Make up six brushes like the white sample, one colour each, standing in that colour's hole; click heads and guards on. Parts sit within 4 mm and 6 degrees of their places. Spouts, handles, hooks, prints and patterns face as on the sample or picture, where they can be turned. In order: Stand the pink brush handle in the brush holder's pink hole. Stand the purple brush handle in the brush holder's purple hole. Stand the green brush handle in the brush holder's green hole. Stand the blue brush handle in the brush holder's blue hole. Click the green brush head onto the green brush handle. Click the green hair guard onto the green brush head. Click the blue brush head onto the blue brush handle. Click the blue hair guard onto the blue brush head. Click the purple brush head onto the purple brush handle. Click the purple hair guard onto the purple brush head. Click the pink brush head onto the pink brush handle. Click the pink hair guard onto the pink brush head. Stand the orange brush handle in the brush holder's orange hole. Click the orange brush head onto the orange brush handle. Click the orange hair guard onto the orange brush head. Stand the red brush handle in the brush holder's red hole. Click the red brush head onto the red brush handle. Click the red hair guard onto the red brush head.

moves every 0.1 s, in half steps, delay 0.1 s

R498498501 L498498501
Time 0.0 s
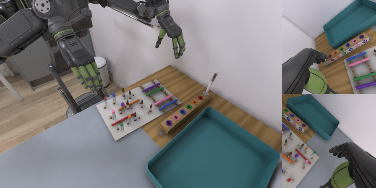C547 R455583348499600501570501429096t515488623i521606624m504606625r487607622l472604602e372565343 L530583396500600500430500571096t515512623i521394624m504394625r487393622l472396602e508569482

Lm500502500
Li498500500m500519499r500511501l500502501
Li496500500m500544485r500542494l502524507
Li495500500m501555462r502563467l506554496
Lm502541456r503551448l507561468
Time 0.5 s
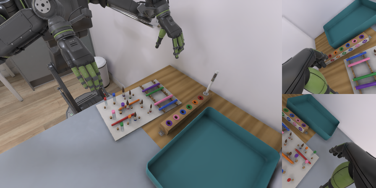C547 R455583348499600501570501429096t515488623i521606624m504606625r487607622l472604602e372565343 L530583396500600500430500571086t515512623i518395624m504428617r487423620l473411608e508569482

Li498500500m502517469r502523457l505538455
Ll501511465
Lm500501494l500500486
Lm500500496r500500498l500499494
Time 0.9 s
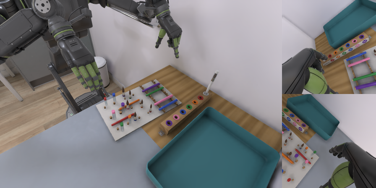C547 R455583348499600501570501429096t515488623i521606624m504606625r487607622l472604602e372565343 L530583396500600500430500571072t515512623i516395624m506456578r490460571l478462564e508569482

Lr500500498 B502497500
Lr500500498 B509490500
Lr500500498 B518480500
Lr500500498 B526470500
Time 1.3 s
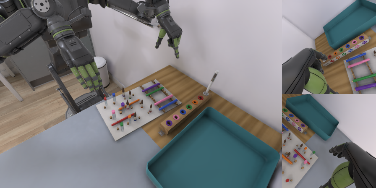C547 R455582346499600500571501429096t515488623i521606624m504606625r487607622l472604602e371565341 L530582394500600500430500571072t515512623i515395624m506456575r490461568l478461560e507569479

B532462499
Lr500499499 B537456499
B539454499
L498496505 B539454500
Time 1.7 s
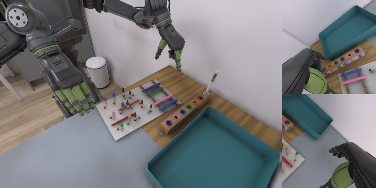C547 R453583321499600501570501429096t515488623i521606624m504606625r487607622l472604602e369565320 L528583369500600501430499571072t515512623i515395624m506456575r490460567l478461560e506569458

B538456500
B535460500
B530466499
B523473499
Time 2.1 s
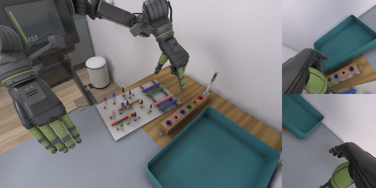C547 R450583296499600501570501429096t515488623i521606624m504606625r487607622l472604602e367565294 L526583344500600501430499571072t515512623i515395624m506456575r490460567l478461560e504569433

B514483500
B506493500
hold
hold
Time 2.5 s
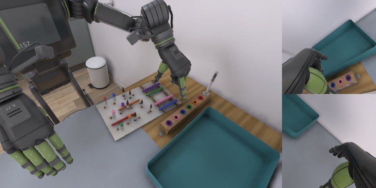C547 R449583288499600501570501429096t515488623i521606624m504606625r487607622l472604602e366565283 L525582335500600501430499572072t515512623i515394624m506456575r490460567l478461560e503569422

hold
hold
hold
hold
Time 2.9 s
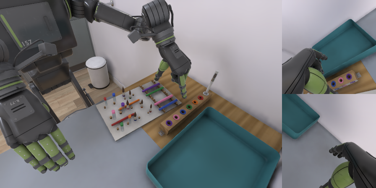C547 R450583289499600501570501429096t515488623i521606624m504606625r487607622l472604602e366565284 L525583337500600500430500572072t515512623i515395624m506456575r490460567l478461560e503569422

hold
hold
hold
L499506507t500496501i500504501
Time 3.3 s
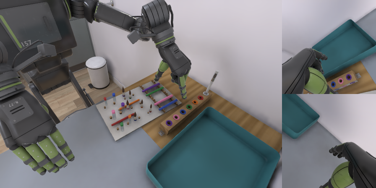C547 R450583289499600501570501429096t515488623i521606624m504606625r487607622l472604602e366565284 L525582336500600500430500572072t515512623i515395624m506456575r490460567l478461560e503569422

L501516515498502501500t500488501i500511501
L505528529493504504500t500488501i500513501
L510540542487506506500t500487500i500513500
L511552555483508511500t500488500i500513500
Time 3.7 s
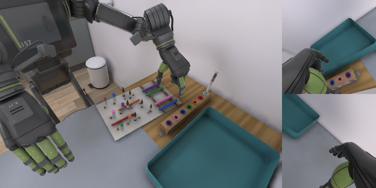C547 R450583288499600501570501429096t515488623i521606624m504606625r487607622l472604602e366565284 L526588340498600497432501573054t515500624i516407625m506456575r490460567l478461560e503572427

L513562563479512512500t500487500i500513500
L514566564477512512500t500487500i500513500
L515564562478512513500t500489500i500512500
L514566560476514514500t500490500i500512500
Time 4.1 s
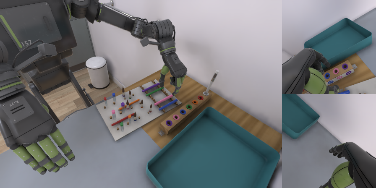C547 R450583289499600501570501429096t515488623i521606624m504606625r487607622l472604602e366565284 L529602353488598482438507578030t515485624i516423625m506456575r490460567l478461560e499580448

L514568560476512514500t500491500i500510500
L513564558478512513500t500491500i500504500
L512560556478510511500t500501500
L511554546482508509500t501492498i501510498m500500498r500500498l501500498
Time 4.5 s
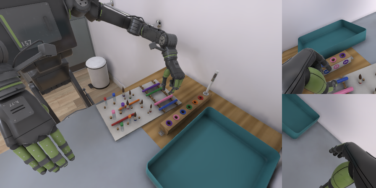C547 R450583289499600501570501429096t515488623i521606624m504606625r487607622l472604602e366565284 L532616366475591467444515582014t515474625i516434625m506456575r490460567l478461560e493583465

L507546532487506506500t500497500i500502500m500500499r500500499l501500499
L501534515493504504500t501488498i501509498m500500499r500500499
L496522506t499500501i499496501m500500501r500500501l500500501
L496508500
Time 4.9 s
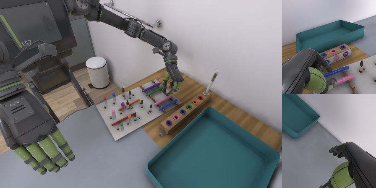C547 R450583289499600501570501429096t515488623i521606624m504606625r487607622l472604602e366565284 L534626372470587460446519582004t516467623i516440624m506456573r490460565l479461559e488587469

hold
L498498501
hold
hold
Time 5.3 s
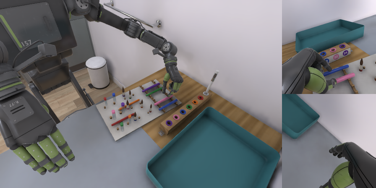C547 R450583289499600501570501429096t515488623i521606624m504606625r487607622l472604602e366565284 L534627372470587460446519582010t515471625i515436625m506456574r490460566l479461560e488588469

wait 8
L496496500
hold
L496496500
hold
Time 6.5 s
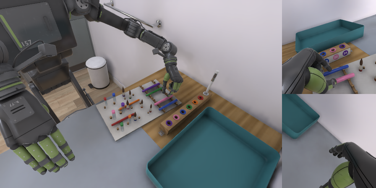C547 R450583289499600501570501429096t515488623i521606624m504606625r487607622l472604602e366565284 L533627372470587460446519582010t515471625i515436625m506456574r490460566l479461560e488588469

hold
L500512500
L501526502
L500536500501502502500
L500536500t500494500i500505500
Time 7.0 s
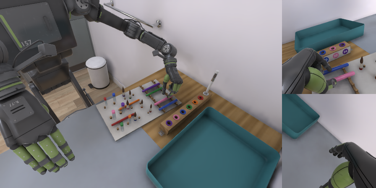C547 R450583289499600501570501429096t515488623i521606624m504606625r487607622l472604602e366565284 L534630372470587460446519582010t515471625i515436625m506456574r490460566l479461560e487589468

L498528501
L496516502t500494500i500505500
Lt500495500i501505500
L497500499t500497499i501504499
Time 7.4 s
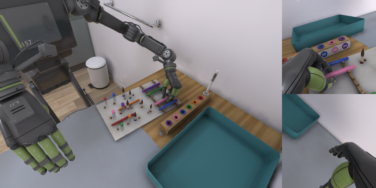C547 R450583289499600501570501429096t515488623i521606624m504606625r487607622l472604602e366565284 L534636372469587461447518583003t515466625i515439626m506456574r490460566l479461560e486592466

L497500499500500500500t500493497i501508497m500500498r500500498l500500498
Lt501489496i502511496m500500497r500500497l501500497
Lm500500497
L496490502m500500497r500500497l501499497
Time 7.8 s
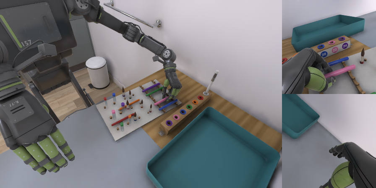C547 R450583289499600501570501429096t515488623i521606624m504606625r487607622l472604602e366565284 L534636372469586461447519583001t515465624i516441625m506456573r490460565l479461558e486592466

L496476500m500500497r500500497
L496458497502502495500i501511496m500500497l500500498
L496446493503502487500m500500497r500500497l500500498
L493450486507504479500e516468510
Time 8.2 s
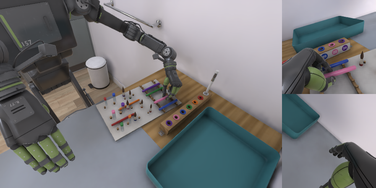C547 R450583289499600501570501429096t515488623i521606624m504606625r487607622l472604602e366565284 L534632372470587461448519583001t515465624i516441625m506456569r490460561l479460555e487590467

L493460481510508471500m500500497r500499497l500499498
L494466479511508468500
L491470478511508468500m500500497r500499498l500499498
L490470476511508468500
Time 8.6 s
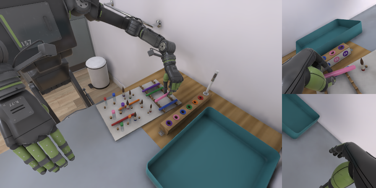C547 R450583289499600501570501429096t515488623i521606624m504606625r487607622l472604602e366565284 L534624368486594468456523587001t515465624i516441625m507456566r490459558l478459553e490584469

L490472476511508468500m500499498r500499498
L490476476511508468500
L492476475511508468500
L495476476511508468500m500500499r499498499l500499499
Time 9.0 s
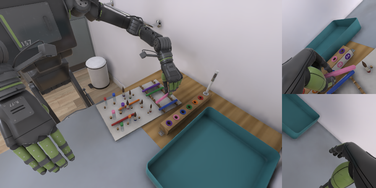C547 R450583289499600501570501429096t515488623i521606624m504606625r487607622l472604602e366565284 L533618363508597477467525591002t515465624i516441625m507455563r490458556l478459551e492583466

L496480478511508468500
L495482476511508468500
L495480476511508468500
L495480476511508468500
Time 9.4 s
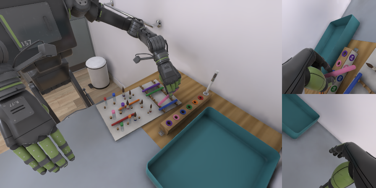C547 R450583289499600501570501429096t515488623i521606624m504606625r487607622l472604602e366565284 L533614358531594483479524595002t515465624i516441625m507455563r490457555l478458551e493584461

L496480473511508468500
L496484473513508467500
L496486473513508467500
L498486474511508468500
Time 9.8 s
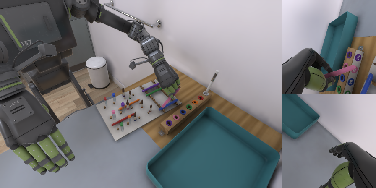C547 R450583289499600501570501429096t515488623i521606624m504606625r487607622l472604602e366565284 L534610352553584489491519598002t515465624i516441625m507455563r490457555l478458551e494586455

L499486476510508466500
L501490475511508468500
L503494474511508468500
L508500476511508468500
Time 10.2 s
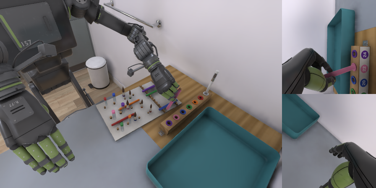C547 R450583289499600501570501429096t515488623i521606624m504606625r487607622l472604602e366565284 L535607347571570492500511599002t515465624i516441625m507455563r490457555l478458551e495588449

L511504477510508471500
L512506479507506474500
L512508483505506479500
L506512490505504487500
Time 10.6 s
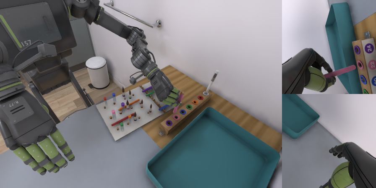C547 R450583289499600501570501429096t515488623i521606624m504606625r487607622l472604602e366565284 L538607341585552492507503600002t515465624i516441625m507455563r490457555l478458551e494591444

L502514495
L499510498501500497500
hold
hold
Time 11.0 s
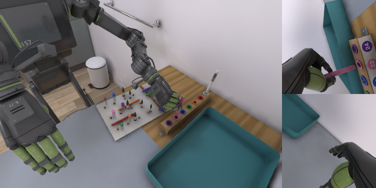C547 R450583289499600501570501429096t515488623i521606624m504606625r487607622l472604602e366565284 L539610339588547492509500600002t515465624i516441625m507455563r490457555l478458551e493592443

L497498504
L497502504498500501500
L498506501497500499500
L498508501497500499500
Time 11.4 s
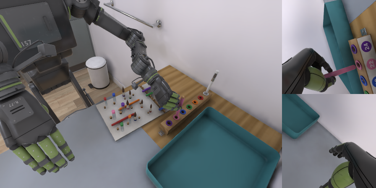C547 R450583289499600501570501429096t515488623i521606624m504606625r487607622l472604602e366565284 L539611340588547491509501600002t515465624i516441625m507455563r490457555l478458551e493592443

L498508501497500499500
L499508503
L498508501
L498508501
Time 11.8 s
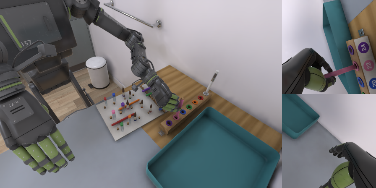C547 R450583289499600501570501429096t515488623i521606624m504606625r487607622l472604602e366565284 L539613340588546491509502600002t515465624i516441625m507455563r490457555l478458551e492594443

L498508501
L498508501
L498508501
L498506501
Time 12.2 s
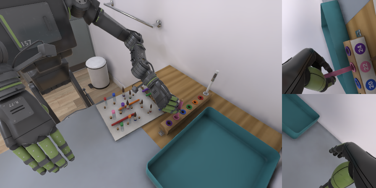C547 R450583289499600501570501429096t515488623i521606624m504606625r487607622l472604602e366565284 L539616340588546491509502600002t515465624i516441625m507455563r490457555l478458551e491595443

L498506501
L498508501
L498508501
L498508501
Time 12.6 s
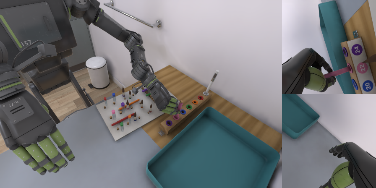C547 R450583289499600501570501429096t515488623i521606624m504606625r487607622l472604602e366565284 L539618340588546491509502600002t515465624i516441625m507455563r490457555l478458551e490596443

L498508501
L498508501
L496508502
L496508502
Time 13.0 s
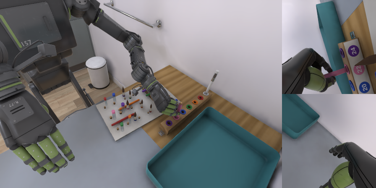C547 R450583289499600501570501429096t515488623i521606624m504606625r487607622l472604602e366565284 L539620340588546491509502600002t515465624i516441625m507455563r490457555l478458551e489597443

L498506501
L500506500
L498508501t501491498i501507498
L498506501t500497499i500502499
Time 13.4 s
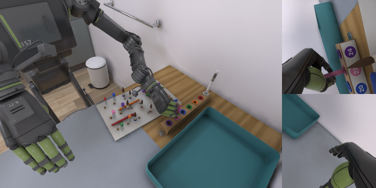C547 R450583289499600501570501429096t515488623i521606624m504606625r487607622l472604602e366565284 L539622340588546491509502600002t515465624i516441625m507455563r490457555l478458551e489598443

L498502501t500501500i500499500
Lt500503500i500497500
Lt500505500i500496500
Lt500507500i499494500m500501505r500502504l501502503
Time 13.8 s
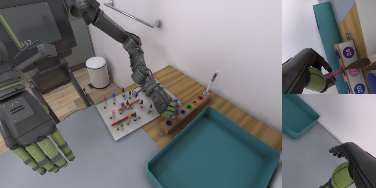C547 R450583289499600501570501429096t515488623i521606624m504606625r487607622l472604602e366565284 L539623340588546491509502600005t515467625i516439625m507455563r490457555l478458551e488598443

Lt500505500i499496500m500501504l501503504
Lm500501507r500502507l500501504
L498496501r500500504l500501502
L496488502m500499504r500500502l500500502
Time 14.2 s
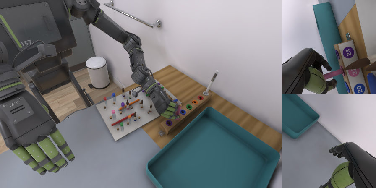C547 R450583289499600501570501429096t515488623i521606624m504606625r487607622l472604602e366565284 L539623340588546491509502600013t515473625i515434625m507456569r490459561l478460555e488598443

L495474503m499499503r500500502
L492454502499498503500l501500502
L492438502501496506500m500500502r500500502
L492432502502492517500r500500502l501500502
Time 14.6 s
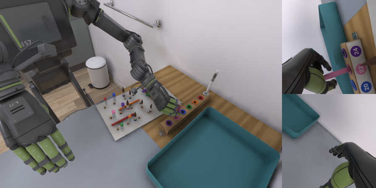C547 R450583289499600501570501429096t515488623i521606624m504606625r487607622l472604602e366565284 L538616340587548491508503600013t515473625i515433625m506456572r490459564l478460557e490596443

L491438504503488528500m500500502
L490452512502486530500l500500502
L490466516502484530500m500501501r500501501e517476485
L489478523500484531500
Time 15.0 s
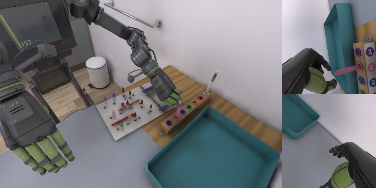C547 R450583289499600501570501429096t515488623i521606624m504606625r487607622l472604602e366565284 L536605342577564500499502600013t515473625i515433625m506456574r490459565l478461559e494590440

L489484528500484531500t500498500i500501500
L491488531497484530500t501494499i501505499m500500499r500500499l501500499
L490492534495482531500t500499500i500501500m499500500r500499500l501500500
L489498537495482531500
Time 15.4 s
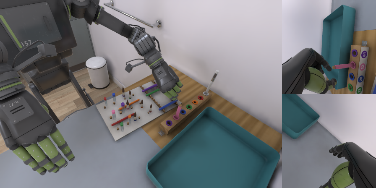C547 R450583289499600501570501429096t515488623i521606624m504606625r487607622l472604602e366565284 L534603348559580507486501599008t515470624i515436625m506457574r490460566l479461559e497587440

L487502538493484530500m500500501
L489504541490484529500
L490508543490484529500
L489514546490486529500
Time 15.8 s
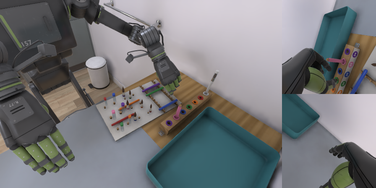C547 R450583289499600501570501429096t515488623i521606624m504606625r487607622l472604602e366565284 L531605357538592508473502596011t515471625i515435625m506457574r490459566l479460559e496587445

L488518548488486530500
L487520551487486529500
L485522552486488527500
L485522552485488528500
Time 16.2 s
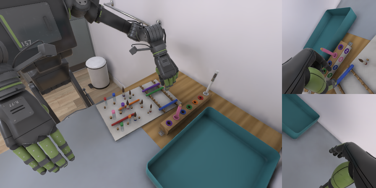C547 R450583289499600501570501429096t515488623i521606624m504606625r487607622l472604602e366565284 L527610367515599502463504593011t515471625i515435625m506457574r490459566l479460559e494587457

L487524551484488530500
L487524551483490529500
L487524551483492529500
L488524548482492527500
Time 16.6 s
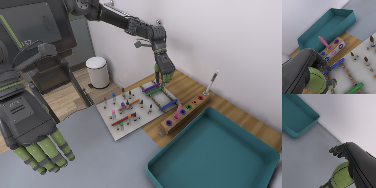C547 R450583289499600501570501429096t515488623i521606624m504606625r487607622l472604602e366565284 L524616378493599489454506588011t515471625i515435625m506457574r490459566l479460559e488585471

L488524548480494528500
L486524549480496528500
L487524546481496525500
L488528544484496521500
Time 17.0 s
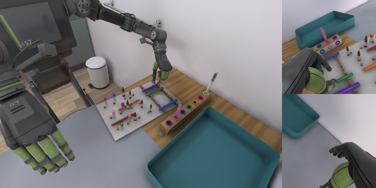C547 R450583289499600501570501429096t515488623i521606624m504606625r487607622l472604602e366565284 L521621389474593474448509585011t515471625i515435625m506457574r490459566l479460559e480584483

L488528539487498515500
L491524522495500507500r500501500
L495520507499500503500
hold
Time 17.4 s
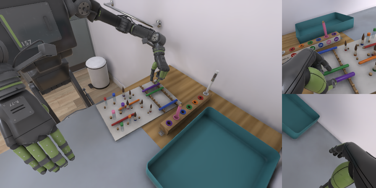C547 R450583289499600501570501429096t515488623i521606624m504606625r487607622l472604602e366565284 L519627395466588467446511583011t515471625i515435625m506457574r490460566l479460559e473589487

hold
hold
hold
L498510501
L498524501
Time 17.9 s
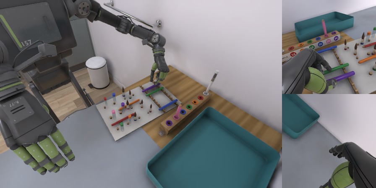C547 R450583289499600501570501429096t515488623i521606624m504606625r487607622l472604602e366565284 L519628395465588467446510583011t515471625i515435625m506457574r490460566l479461559e473589487

L497532499
L497532499t500495500i500505500
L497524499
L497512499t500495500i501505500
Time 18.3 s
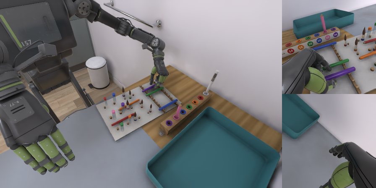C547 R450583289499600501570501429096t515488623i521606624m504606625r487607622l472604602e366565284 L519635395465588467446510583009t515471625i515435625m506457574r490460566l479461559e471592485

L498504501t500495500i501505500
L498500501t500500499i501505500
Lt500497499i500503499
Lt500493497i501506497m500500498r500499498l500500499
